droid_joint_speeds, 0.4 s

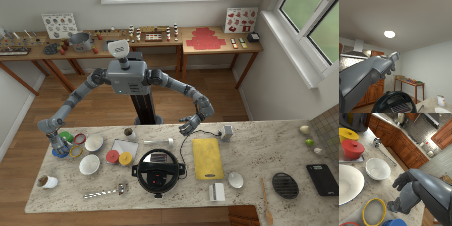R joints 12 54 7 102 66 -78 -14, 571 -425 174, 0 -1 -100, 91 42 0, 42, tips 17 18 124, 26 76 124, 6 76 124, -15 76 121. L joints -2 59 42 105 130 -61 -6, 506 400 441, 31 -86 -41, -75 5 -66, 0, tips 67 -95 80, 27 -81 105, 6 -85 111, -16 -79 106. Torso joints 782. Base. Camera 899 373 1272, -51 -4 -86, -4 100 -1

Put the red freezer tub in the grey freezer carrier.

[0.08, -0.19, -0.32, 0.35, -0.26, 0.09, 0.37, 0.55, 0.000, 0.000, 0.000, 0.000, 0.000, 0.000, 0.000, 0.000, 0.000, 0.000, 0.000, 0.000, 0.00, 0.00, 0.00, 0.00, 0.00, 0.00, 0.00, 1.00, 0.000, 0.000, 0.000, 0.000, 0.000, 0.000, 0.000, 0.000, 0.000, 0.000, 0.000, 0.000, 0.000, 0.000, 0.000, 0.000]
